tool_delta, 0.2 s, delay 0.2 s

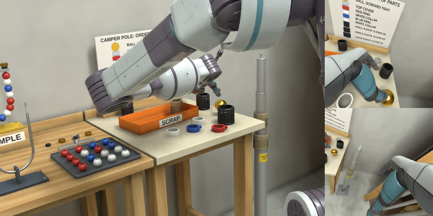R 626 201 1493, 0 100 0, -18 0 98, 119, tips 21 -14 152, 30 130 154, 6 130 155. L 161 439 1661, 44 71 55, 78 -1 -62, 50, tips 21 -10 153, 21 -106 155, 9 -54 93. Camera 1367, -2 29 96, 100 7 0

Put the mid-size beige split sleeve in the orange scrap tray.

R500500500500500500500t500500500i500500500 L548599551497500502501t500500500i500500500m499500500
